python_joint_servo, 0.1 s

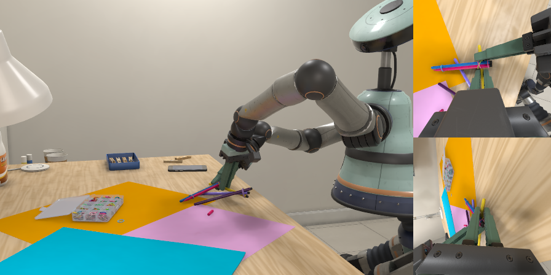R joints 65 -16 -70 71 -132 54 101, 445 303 29, 29 73 -62, -22 -57 -79, 11. L joints -12 120 2 125 103 -43 15, 408 323 34, 36 -15 -92, -38 -93 0, 7. Torso joints 131. Camera -229 1531 417, 49 -85 -17, -87 -50 0
right.servo_j([1.129, -0.283, -1.220, 1.231, -2.308, 0.941, 1.764])
right.gripper.move(0.011)
left.servo_j([-0.202, 2.095, 0.030, 2.176, 1.801, -0.748, 0.269])
left.gripper.move(0.007)
torso.move(0.131)

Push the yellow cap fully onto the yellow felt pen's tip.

left.gripper.move(0.000)
